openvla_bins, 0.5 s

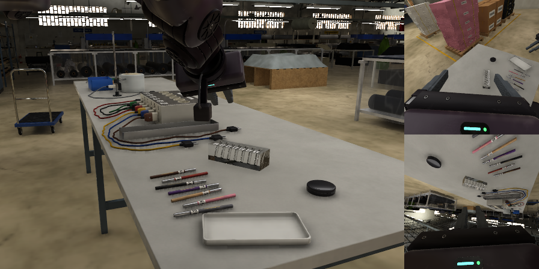R 38 -72 680, 24 30 92, -97 14 21, 19. L -79 -386 1071, 83 53 -18, -46 46 -76, 110. Camera 349, 0 -97 -26

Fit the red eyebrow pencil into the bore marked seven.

90 176 181 117 183 167 43 128 128 128 128 128 128 255
